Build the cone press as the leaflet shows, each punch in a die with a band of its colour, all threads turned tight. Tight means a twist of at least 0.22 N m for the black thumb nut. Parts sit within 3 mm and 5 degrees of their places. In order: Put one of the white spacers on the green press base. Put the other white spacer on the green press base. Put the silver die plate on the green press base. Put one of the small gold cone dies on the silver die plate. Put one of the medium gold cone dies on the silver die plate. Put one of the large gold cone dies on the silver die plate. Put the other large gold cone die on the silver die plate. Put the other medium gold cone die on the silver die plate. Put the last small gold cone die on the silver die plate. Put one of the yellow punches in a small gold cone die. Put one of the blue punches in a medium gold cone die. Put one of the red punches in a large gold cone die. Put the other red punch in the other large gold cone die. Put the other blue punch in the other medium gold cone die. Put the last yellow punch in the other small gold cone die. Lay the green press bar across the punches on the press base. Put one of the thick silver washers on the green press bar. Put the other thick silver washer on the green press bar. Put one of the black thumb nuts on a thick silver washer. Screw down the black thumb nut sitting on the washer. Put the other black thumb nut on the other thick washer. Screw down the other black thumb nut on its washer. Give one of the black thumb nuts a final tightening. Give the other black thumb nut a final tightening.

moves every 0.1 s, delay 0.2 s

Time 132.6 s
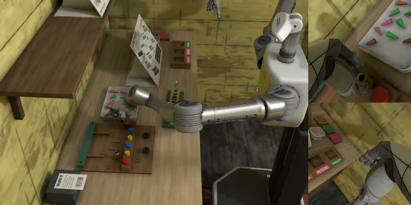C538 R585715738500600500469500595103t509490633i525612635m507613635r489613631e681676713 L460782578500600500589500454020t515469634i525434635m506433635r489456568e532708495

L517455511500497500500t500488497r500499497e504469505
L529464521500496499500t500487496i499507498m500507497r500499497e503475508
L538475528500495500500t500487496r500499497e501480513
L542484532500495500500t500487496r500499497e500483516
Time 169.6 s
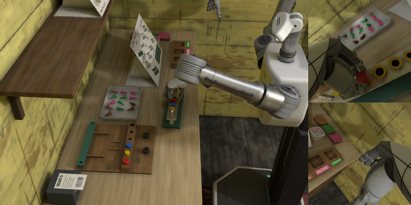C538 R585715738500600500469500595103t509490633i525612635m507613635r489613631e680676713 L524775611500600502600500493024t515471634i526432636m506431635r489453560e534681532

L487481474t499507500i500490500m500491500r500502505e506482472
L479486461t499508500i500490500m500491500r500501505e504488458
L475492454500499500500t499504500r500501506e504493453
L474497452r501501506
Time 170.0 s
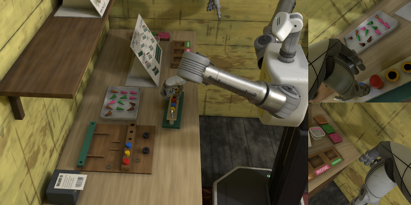C538 R585715738500600500469500595103t509490633i525612635m507613635r489613631e680676713 L519767602500600502600500493038t514477634i526423636m506423635r489455564e536675520

L473499452
L473500452m501499500r501502504
L474500453r500501502e511500457
L474501452e513500461
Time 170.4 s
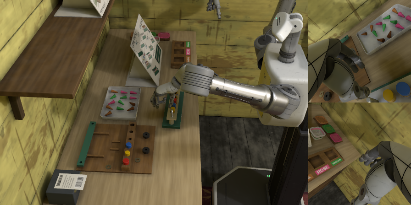C538 R585715738500600500469500595103t509490633i525612635m507613635r489613631e680676713 L509766585500600502600500494043t514479634i526420636m506420635r489456569e538675504

L474500453499499501500e514501462
L474501452e515503464
L474501452e516503466
L474501452e516503468
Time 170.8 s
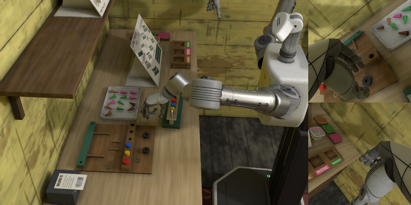C538 R585715738500600500469500595103t509490633i525612635m507613635r489613631e680676713 L498766565500600501600500494043t514479634i526420636m507419636r489457571e543677486

L473500452e516503471
L473500453500499500500e515503475
L474501453e514503479
L474503452e512504482
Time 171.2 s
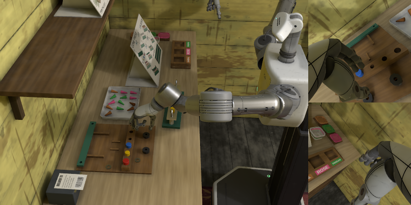C538 R585715738500600500469500595103t509490633i525612635m507613635r489613631e680676713 L486766544500600501600500495043t514479634i526420636m507419636r489457571e550678472

L474506452e510505484
L476512455
L478519460499499501500
L484523470
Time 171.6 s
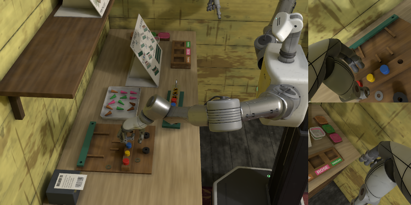C538 R585715738500600500469500595103t509490633i525612635m507613635r489613631e680676713 L475768525500600501600500495043t514479634i526420636m507419636r489457571e556680464

L492522484
L498516494
L500508499
hold
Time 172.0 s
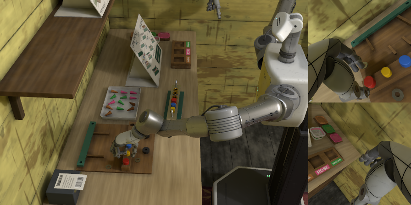C538 R585715738500600500469500595103t509490633i525612635m507613635r489613631e680676713 L469777514500600500600500496043t514479634i526420636m507419636r489457571e556686460

hold
hold
hold
L501507499t500497500i500504500m500502500
L501514500t501494500i500507500m500505500
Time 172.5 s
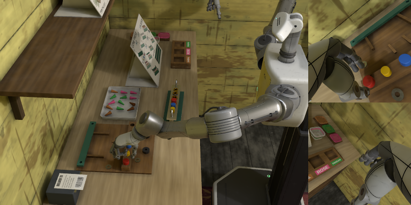C538 R585715738500600500469500595103t509490633i525612635m507613635r489613631e680676713 L469777514500600500600500496043t514479634i526420636m507419636r489457571e555687460

L501516500m500505500
L501515499t501495500i500507500m500505500e496505503
L501511499t501496500i500507500m500506500
L501507500t501496500i500507500m500505500
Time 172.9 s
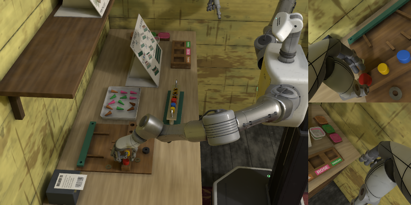C538 R585715738500600500469500595103t509490633i525612635m507613635r489613631e680676713 L469783514500600500600500496031t515473634i526427636m507425636r489457571e554691461

Lt501496500i500507499m500506500
L501502499t500500499i500502499m500506500
Lm500506500
Lt500496499i499503499m500501499
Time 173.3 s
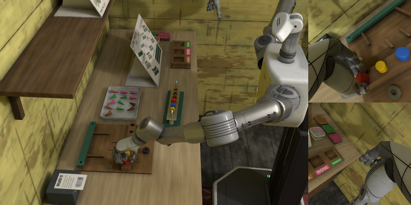C538 R585715738500600500469500595103t509490633i525612635m507613635r489613631e680676713 L469785514500600500600500496023t515471635i526433636m507430636r489457571e553692461

Lt501490498i499506499m499502498r500500499
Lt501486498i499507499m499503498r500500497
Lt501488497
L501498499t501489498r500500497
L501490499t501489497m500504498r500500497
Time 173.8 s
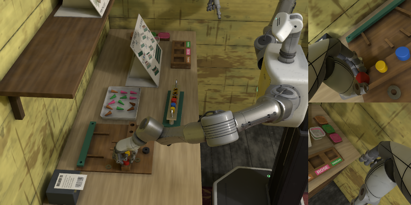C538 R585715738500600500469500595103t509490633i525612635m507613635r489613631e680676713 L469785514500600500600500496021t515470634i526434636m507432635r489457570e553692461

L501478500t501489497i498508497m500505498r500500497
L502463501t501489497r500500497
L504453503t501489497r500499497e511469503
L509452514t501487497r500499497
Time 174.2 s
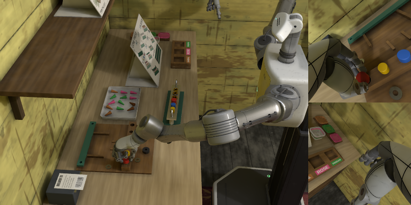C538 R585715738500600500469500595103t509490633i525612635m507613635r489613631e680676713 L469780514500600500600500496020t515469634i526434636m506432635r489457566e555689461

L515458526t501486497r500499497
L520469537t501485496i499509497m500505498r500499498
L524480543500501499500t501485496e495482517
L527491547t500485496r500498499e491485521
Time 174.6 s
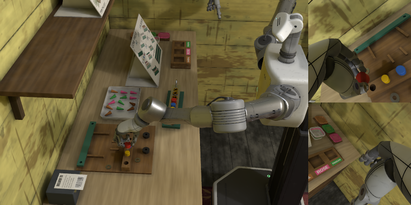C538 R585715738500600500469500595103t509490633i525612635m507613635r489613631e680676713 L472761520499600500600501496020t515470634i526434636m506432635r489456562e559678462

L528497549t500485496e488489524
L528500549t500485496e486491527
L527500549500501500500t500485496e485491529
L527500548t500485496e485492532
